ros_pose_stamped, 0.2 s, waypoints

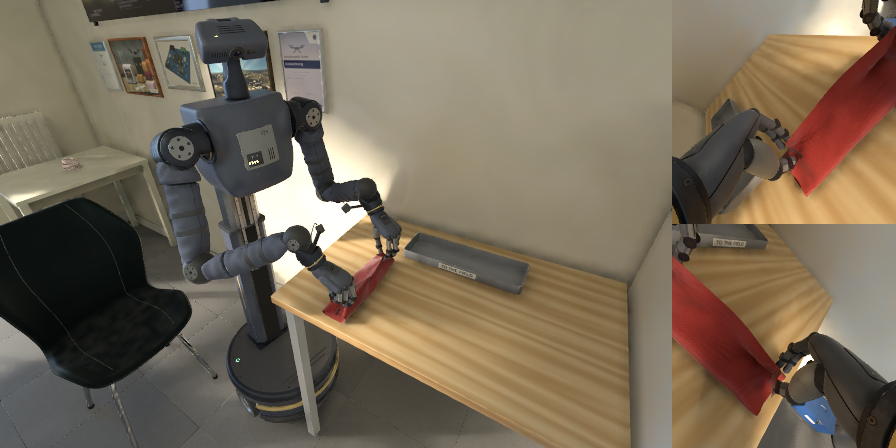R 495 -52 63, 0 0 -100, 92 40 0, 17, tips 15 31 124, 23 63 125, 7 62 125, -10 40 65, -21 39 59. L 450 201 63, 0 0 -100, -99 11 0, 17, tips 15 -31 125, 24 -63 126, 7 -63 125, -10 -40 65, -21 -39 59. Base. Camera 1004 -524 734, -63 58 -52, 70 71 -6
right_pose: {position: {x: 0.4952, y: -0.0524, z: 0.0631}, orientation: {x: -0.546, y: -0.838, z: 0.000, w: 0.002}}
right_gripper: {position: 0.0168}
right_thumb: {thumb_x: 0.0150, thumb_y: 0.0309, thumb_z: 0.1244}
right_index: {index_x: 0.0234, index_y: 0.0629, index_z: 0.1253}
right_middle: {middle_x: 0.0066, middle_y: 0.0625, middle_z: 0.1250}
right_ring: {ring_x: -0.0097, ring_y: 0.0403, ring_z: 0.0651}
right_little: {little_x: -0.0211, little_y: 0.0394, little_z: 0.0592}
left_pose: {position: {x: 0.4496, y: 0.2014, z: 0.0627}, orientation: {x: 0.668, y: -0.744, z: -0.001, w: 0.001}}
left_gripper: {position: 0.0171}
left_thumb: {thumb_x: 0.0148, thumb_y: -0.0305, thumb_z: 0.1247}
left_index: {index_x: 0.0235, index_y: -0.0626, index_z: 0.1256}
left_middle: {middle_x: 0.0067, middle_y: -0.0626, middle_z: 0.1252}
left_ring: {ring_x: -0.0100, ring_y: -0.0400, ring_z: 0.0649}
left_little: {little_x: -0.0214, little_y: -0.0387, little_z: 0.0589}
base: {forward: 0.0000, left: 0.0000, turn_left: 0.000}

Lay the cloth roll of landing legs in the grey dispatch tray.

right_pose: {position: {x: 0.4998, y: -0.0646, z: 0.0830}, orientation: {x: -0.546, y: -0.838, z: 0.000, w: 0.001}}
right_gripper: {position: 0.0203}
right_thumb: {thumb_x: 0.0154, thumb_y: 0.0293, thumb_z: 0.1237}
right_index: {index_x: 0.0236, index_y: 0.0640, index_z: 0.1251}
right_middle: {middle_x: 0.0065, middle_y: 0.0648, middle_z: 0.1249}
right_ring: {ring_x: -0.0097, ring_y: 0.0408, ring_z: 0.0657}
right_little: {little_x: -0.0208, little_y: 0.0395, little_z: 0.0595}
left_pose: {position: {x: 0.4508, y: 0.2072, z: 0.0846}, orientation: {x: 0.678, y: -0.735, z: -0.001, w: 0.001}}
left_gripper: {position: 0.0221}
left_thumb: {thumb_x: 0.0148, thumb_y: -0.0275, thumb_z: 0.1247}
left_index: {index_x: 0.0236, index_y: -0.0656, index_z: 0.1256}
left_middle: {middle_x: 0.0067, middle_y: -0.0656, middle_z: 0.1252}
left_ring: {ring_x: -0.0100, ring_y: -0.0399, ring_z: 0.0664}
left_little: {little_x: -0.0212, little_y: -0.0388, little_z: 0.0591}
base: {forward: 0.0000, left: 0.0000, turn_left: 0.001}
